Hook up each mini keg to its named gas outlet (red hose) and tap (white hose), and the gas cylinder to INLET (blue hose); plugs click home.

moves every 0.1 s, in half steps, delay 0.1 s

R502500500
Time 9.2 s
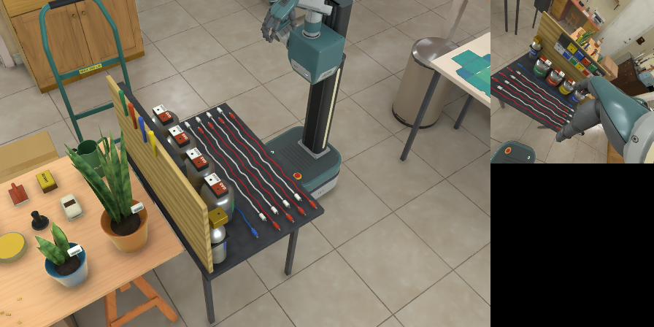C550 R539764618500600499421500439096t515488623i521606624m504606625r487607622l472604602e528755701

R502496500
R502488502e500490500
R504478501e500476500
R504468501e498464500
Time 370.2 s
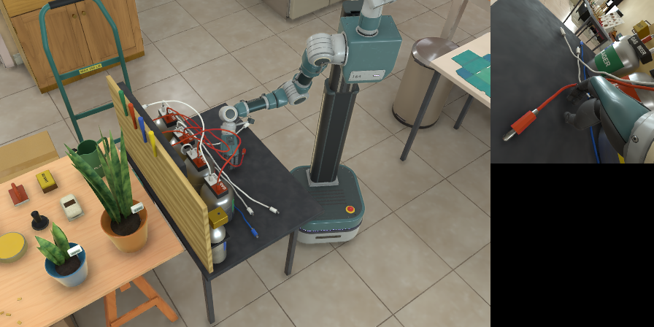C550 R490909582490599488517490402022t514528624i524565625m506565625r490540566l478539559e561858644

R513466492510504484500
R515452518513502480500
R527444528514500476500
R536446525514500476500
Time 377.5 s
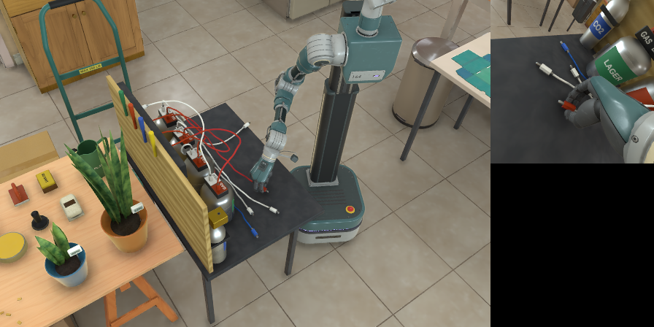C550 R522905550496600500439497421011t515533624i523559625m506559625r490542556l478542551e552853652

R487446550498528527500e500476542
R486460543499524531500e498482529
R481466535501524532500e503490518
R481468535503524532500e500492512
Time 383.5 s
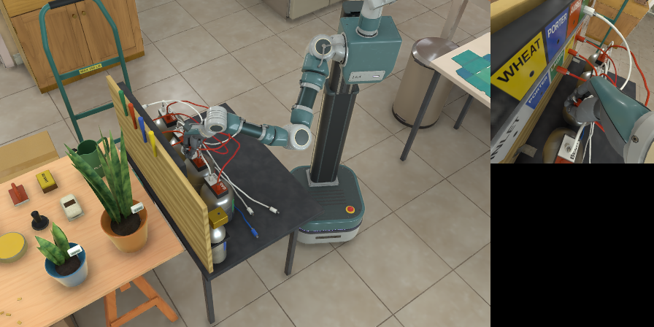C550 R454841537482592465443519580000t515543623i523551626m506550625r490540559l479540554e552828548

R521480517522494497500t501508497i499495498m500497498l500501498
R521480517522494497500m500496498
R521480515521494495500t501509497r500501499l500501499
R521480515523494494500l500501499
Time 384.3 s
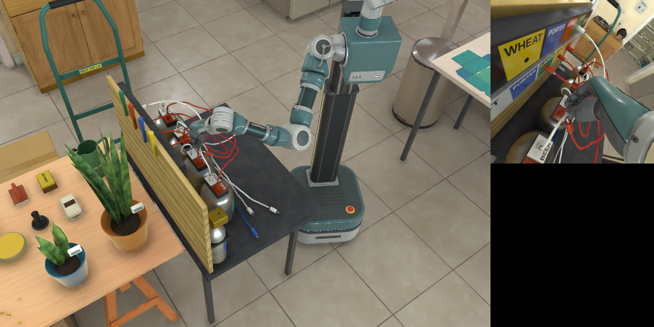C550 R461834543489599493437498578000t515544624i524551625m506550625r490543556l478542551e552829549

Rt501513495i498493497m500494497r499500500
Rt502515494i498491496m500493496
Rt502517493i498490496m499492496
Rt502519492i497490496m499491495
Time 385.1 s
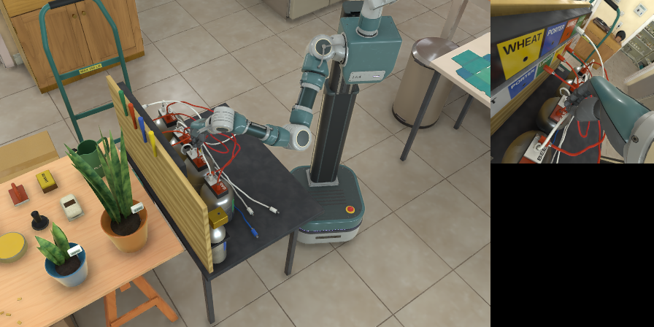C550 R461834543489599493437499577000t516544624i524551626m506549625r490544555l478543550e552829549

Rt500502499i500498499r500498505l501498504
Rm500499500l501499503
Ri499498500r500499502
Rl500500501
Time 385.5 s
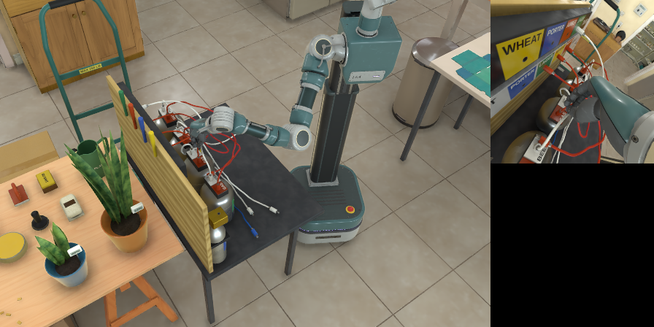C550 R461834543489599493437499577000t516543623i525551626m505550625r490542560l479541554e552829549

Rr500500501
hold
hold
Ri499498499
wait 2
R528494500495510505500t501501500i500499500m500501500l501499501
R554492496489518510500t500494501i501506501m500507501r500500502l501500502
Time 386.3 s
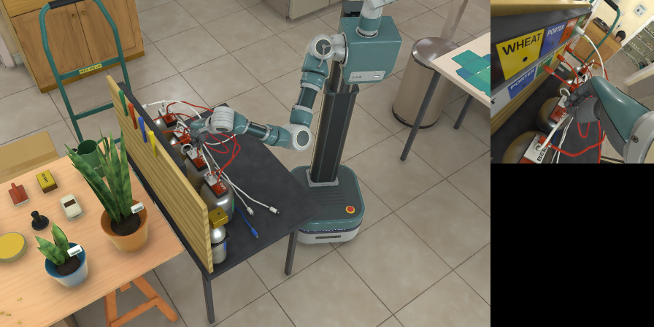C550 R462834543489599493437499578000t516543623i524551626m505550625r490542560l478540555e553829549

R567500488491516509500t500487501i500510500m501513501r500498504l500500503
R560512483495512505500t500485500i500510499m501514500l500500503
R547526479496506503500t500490500i499511500r500499503
R535534476i500506500r500500502
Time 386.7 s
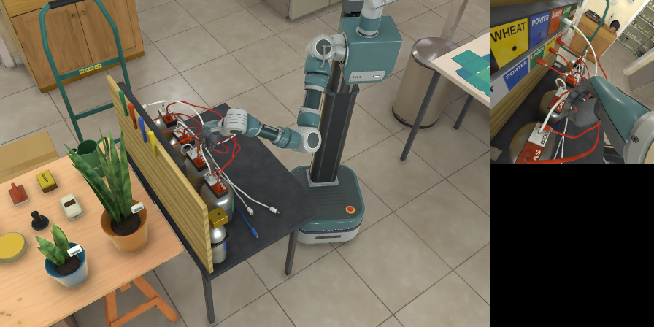C550 R474835540483598489446500584017t516530624i524561625m506563625r490540564l478540558e564833549

R523538478i499503500l500499501
R513540480t499500500
R502542484
R496542484l501500501
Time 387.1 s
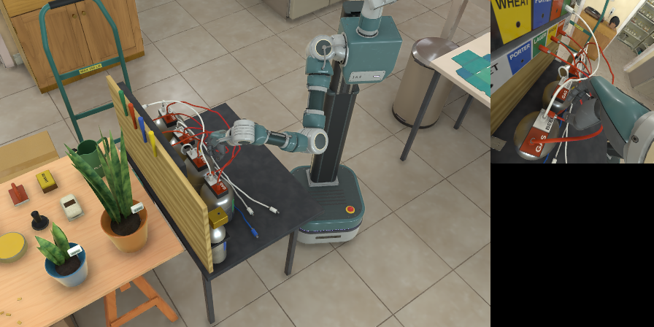C550 R478844535482598489446500584023t515528624i523565626m506566625r490540566l478539559e568835550

R492540485
R494538487
R497522492
hold
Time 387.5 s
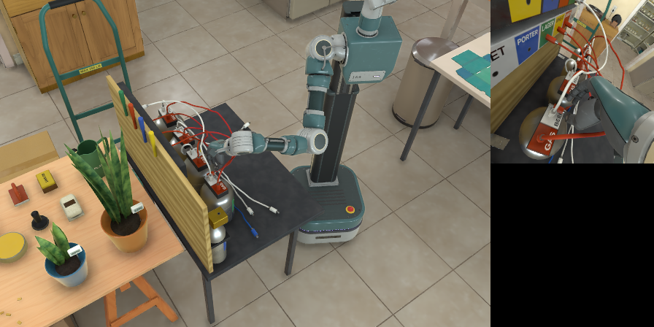C550 R476852532482598489446500584022t515528624i523565626m506566625r490540566l479539560e568837551

R502498502
hold
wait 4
R498512502
R494524501
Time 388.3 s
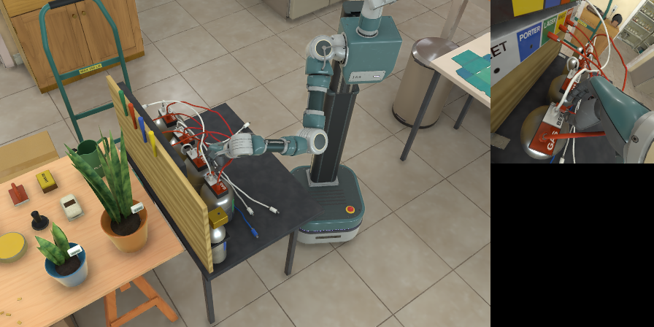C550 R476853532482598489446500584022t515528624i523565625m506566625r490540566l479539560e568837552

R492528501
R494524501
R496520501500502500500
R498514498
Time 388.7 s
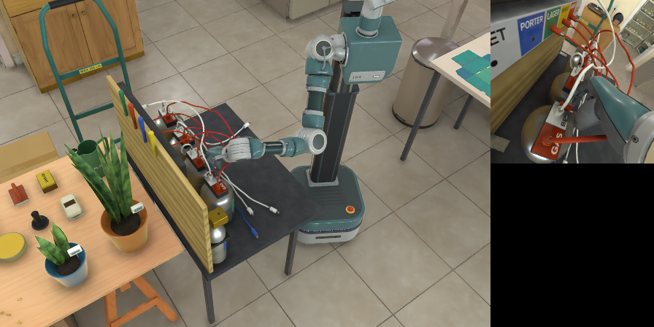C550 R474859531482598489446500584022t515528624i523565626m506566625r490540566l479539560e567838553

hold
R500500502
hold
Rt501500501
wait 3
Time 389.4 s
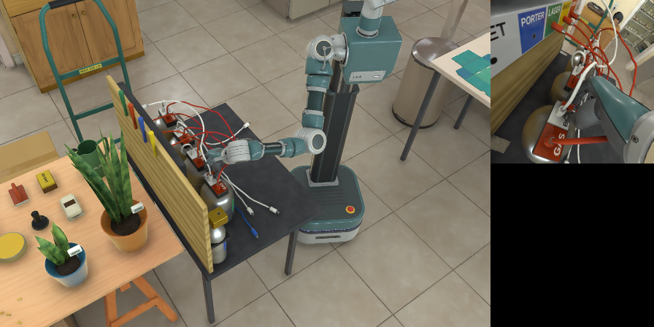C550 R474860531482598489447500585022t515528625i523565625m506566625r490540566l479539560e567838553

hold
R502504502t501500500
R500504500
hold
R500506502t501500500
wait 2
Rt501503500i500497500m500497500
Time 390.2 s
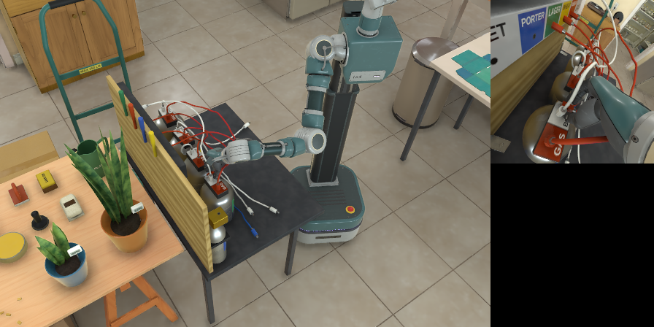C550 R474860531482598489447500585022t515528624i523565626m506566625r490540566l479539560e567838553

Rt500505500i500495500m500495500
Ri500495500m500495500
Rt500506500i500494500m500495500
Rt500507500i500494500m500495500
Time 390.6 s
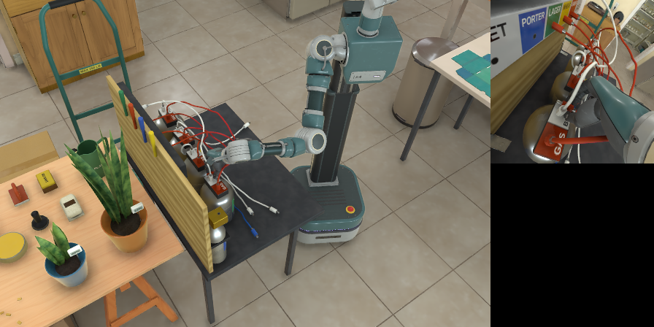C550 R474860531482598488447500584016t515530625i523561626m506561625r490540566l479539560e567838553

Rt500508499i500499499m500495500
Rt501511497i499496498m500497498l500500499
Rt502524491i498490496m499492495r500501498l500500498
Rt504534484i497484494m499487492r500500497l500500497
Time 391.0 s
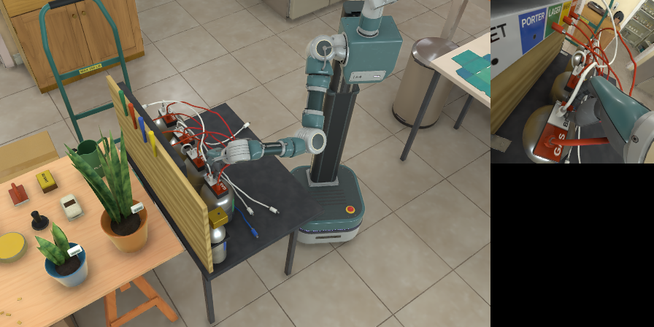C550 R474860531482598488447500585012t515532625i523559625m506558625r490540565l479539559e566838553

Rt504535484i497483493m499485492r500500497l501500497
Ri497481493r500500497
Ri497482493r500500497l501501498
Rr500500497l500500498
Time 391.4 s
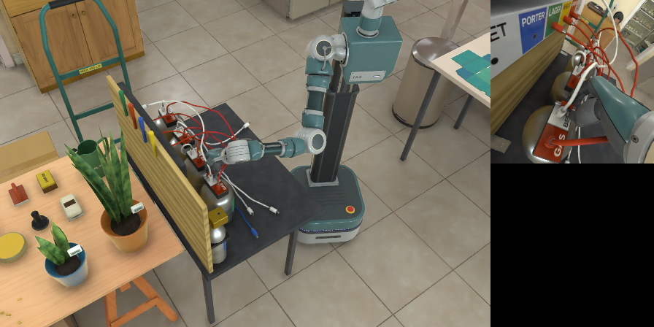C550 R473860531482598489447500585009t515534624i524558626m506558624r490540562l479540556e566838553

Rt504534484i496482492m499485492r500500497l500500498
hold
Rr500501497l500501498
hold
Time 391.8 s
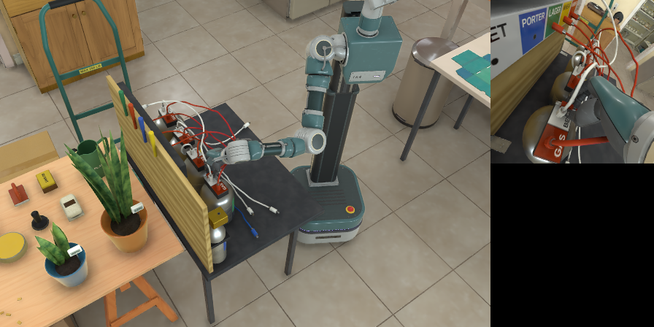C550 R473860531482598489447500585009t514534624i524558626m503557624r490540558l479540553e566838553

hold
R505502503t504531487i497483494m502487494r500501499l500501499
R507500505t504529488i497485494m502488494l500501499
R512494510t503527489m502489495r499501499l500501499
R518490513t503526490i497485495r499501499
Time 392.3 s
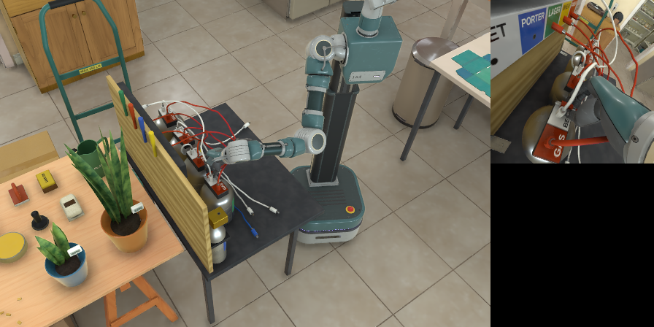C550 R474860531482598489447500585009t515534624i524559626m505558625r490541557l478541551e567838553

R522482515t503522492i498487496m500490496
R524480514t502518494i499489496m500492497r500501499
R518486511
hold
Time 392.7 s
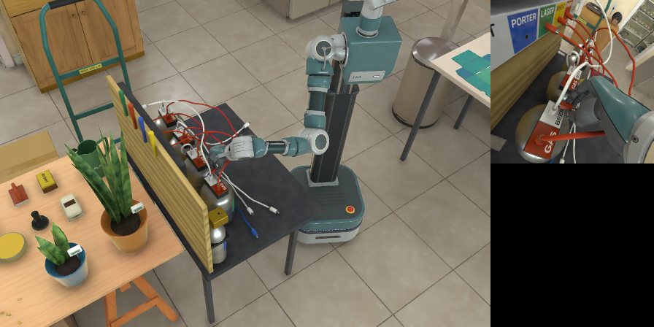C550 R478857534482598489447500585010t515533625i524558626m506558625r490542556l478542551e571839554

hold
hold
hold
hold
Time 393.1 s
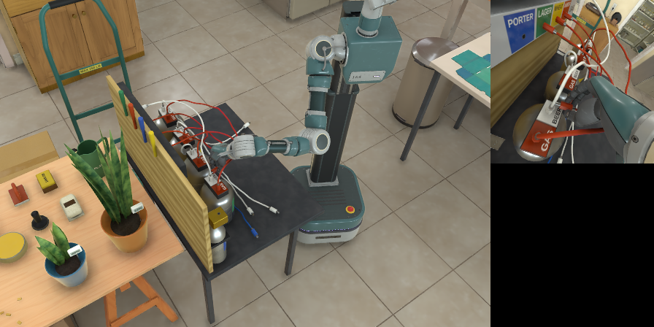C550 R478857534482598489447500585010t515533625i525558626m507558625r490543556l478542551e571839554

hold
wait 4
R505472505
R509448509
R510434511
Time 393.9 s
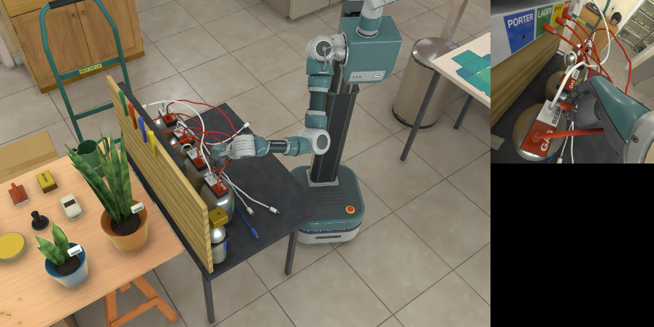C550 R478853534482598489447500585010t515533625i525558626m507558625r490543556l478542551e571838552

R505434509
R499436506498500500500
R493438505496500501500
R479448507492502501500
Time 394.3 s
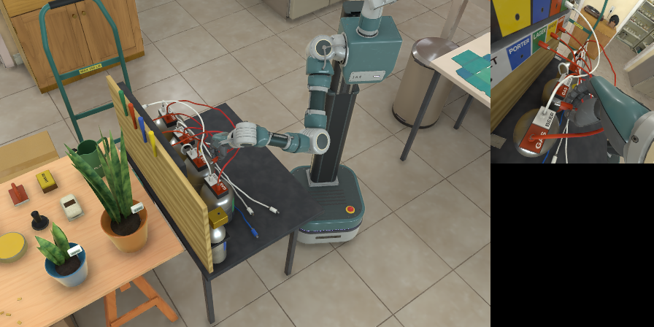C550 R479840536482598488447501585010t515533625i525558626m507558625r490543556l478542551e568833548

R465460509488504502500
R451476511484504500500
R443488511484504500500
R441498509484504502500
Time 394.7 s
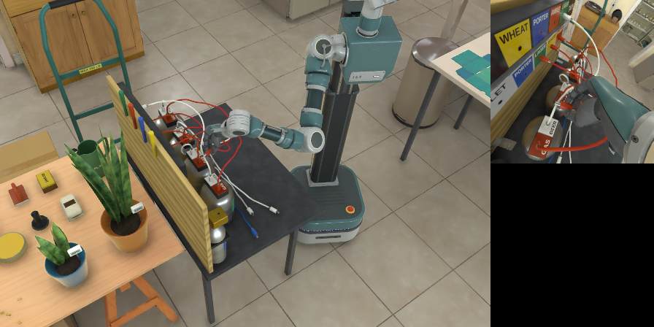C550 R470833537482596480449508585010t515533625i525558626m507558625r490543556l478542551e560828546

R441506509484504502500
R441510509484504502500
R443508509486504502500t502520493m499491496
R465504507t502522492i497488496m499490495
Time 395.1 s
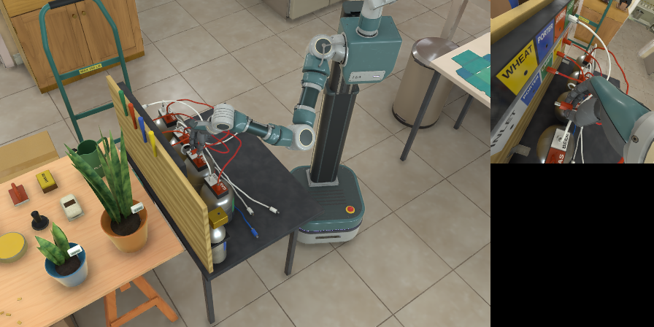C550 R459834537480594471451516586010t515533625i525558626m507558625r490543556l478542551e553825546

R488500504496502503500t502520493i497489496m499491496
Rt502518495i497490497m500492497
hold
Rt502518494
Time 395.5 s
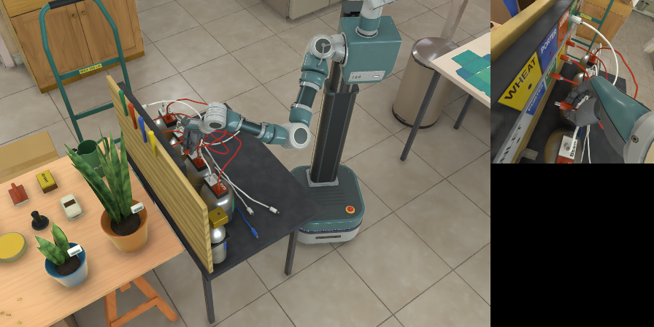C550 R454835538478592468452519586010t515533625i524558626m506558626r490543556l478542551e550824546

Rt502519494m499491496
hold
hold
hold
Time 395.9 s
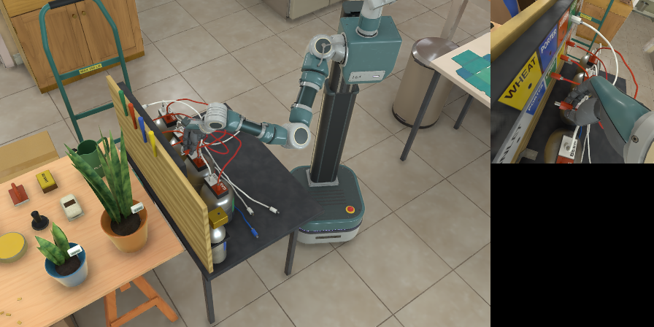C550 R454835538478592468452519586010t515533625i524559626m506558626r490543556l478542551e550824546

hold
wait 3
R489508494507502491500
R478520485511504482500
R471522482513504480500
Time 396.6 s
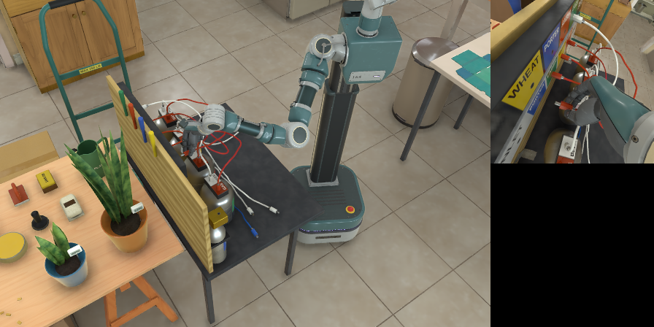C550 R453837537482594471453518587010t515533625i524559626m506558626r490543556l478542551e549823546

R473518484511504482500t502521493i498488496m500490496
R478510485506502489500t502523492i498487495m500489495
R482504491t503525491i497486495
R491500495500500500500t502522492i497488495m499490495
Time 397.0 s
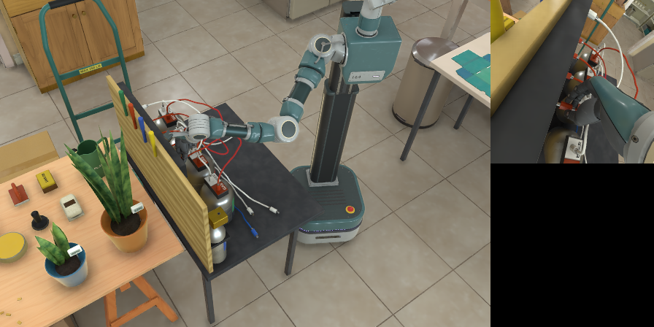C550 R447841533492597478457517589009t515533625i525558626m507558626r490543556l478542551e539816546

Rt502519494i497490496m499491496
hold
hold
R496498499
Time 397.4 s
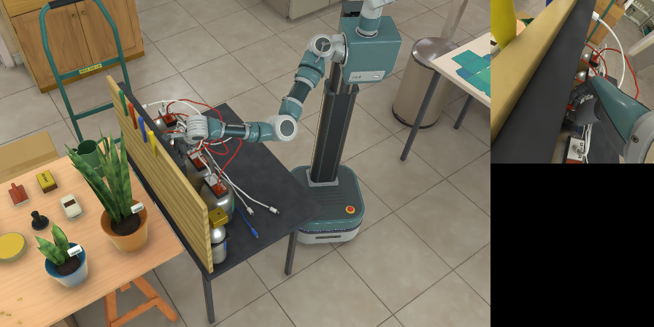C550 R446841532492597478457517589010t515533625i524558626m506558626r490543556l478542551e537815547

R491498495
R489498494
R491498495
Rt503521493i498488496m500490496
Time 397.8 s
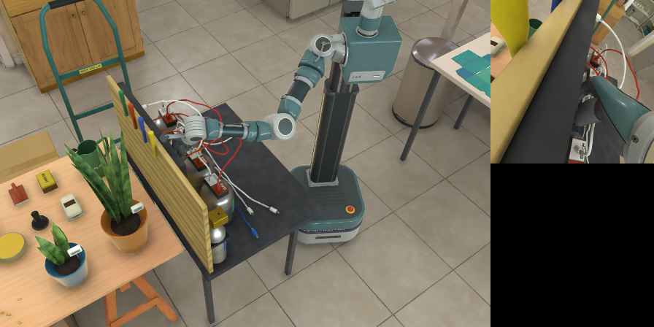C550 R445840531492597478458517589010t513533625i524558626m506558626r490543556l478542551e535813547

R493500495t504523492m500489495
Rt504525490i497487495m499488494
hold
hold
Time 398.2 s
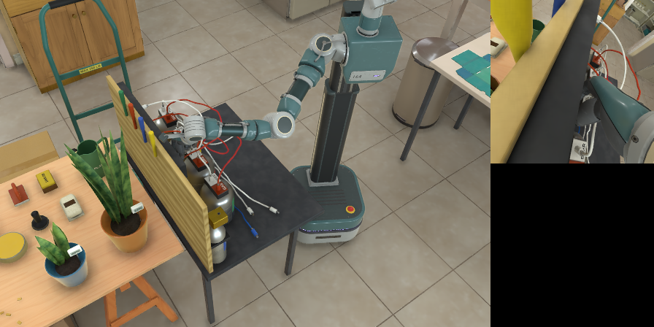C550 R444840531492597478457517589009t513533625i524557626m505558626r490543556l478542551e534812547

Rt505525491m500488494
R507498503
R516500510
R525500516t504522492i498488496m500489495
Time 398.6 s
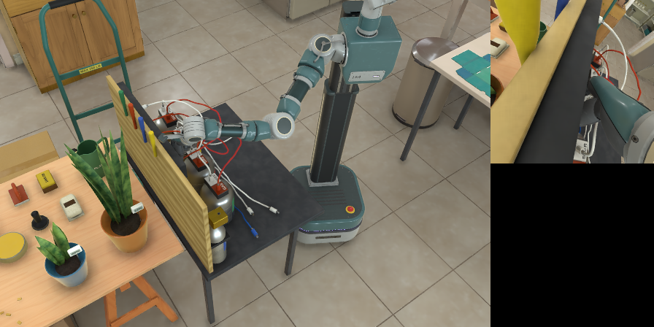C550 R444840530492597478457517589009t514533625i524558626m506558626r490543556l478542551e535812547

R531498520t503520494i498489497m500490496
R532496521t503519494i498490497m500491496
R532498521i498490496
R529498520
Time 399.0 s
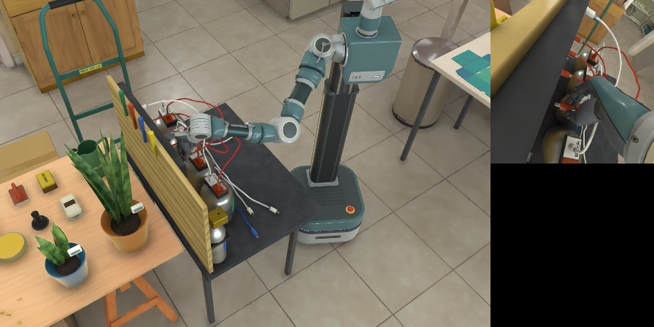C550 R450840535492597477457517589010t514533625i524557626m506558626r490543556l478542551e541818546

R518498513
R507498507
hold
hold
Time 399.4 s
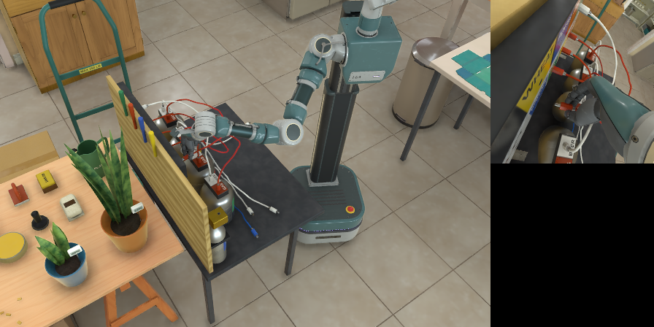C550 R452841536492597478457517589010t514533625i525557626m506558626r490543556l478542551e543819546

hold
hold
hold
R487496492504506499500
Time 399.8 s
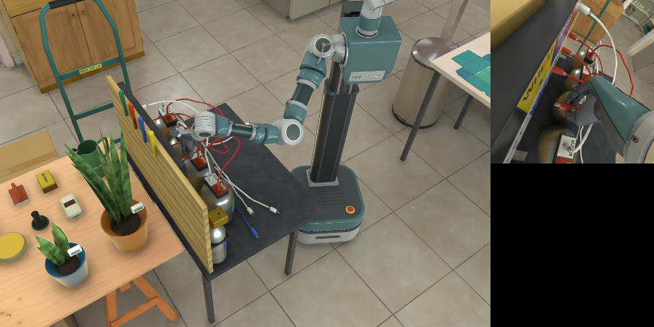C550 R452841536492597478457517589010t514533625i525557626m506558626r490543556l478542551e543819546

R473494482506512499500
R469494480506510499500
R478496487502506500500t503522493i497489496m499490495
R489498496t503524492i497488496m499489495
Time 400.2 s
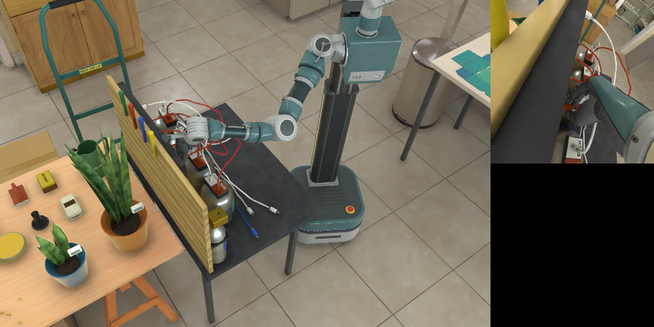C550 R447840533491598482463514592010t514533625i525557626m506558626r490543556l478542551e537814547

Rt503520494i498490497m499491496
R502498502
hold
hold
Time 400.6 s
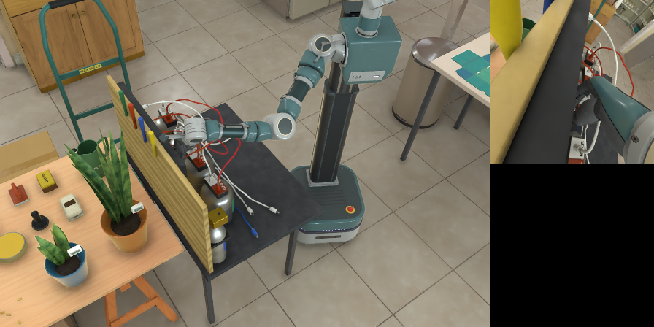C550 R446840532491598482464514592010t514533625i525557626m506558626r490543556l478542551e536813547

hold
R498498498
R491498495
R489498494
R491498497
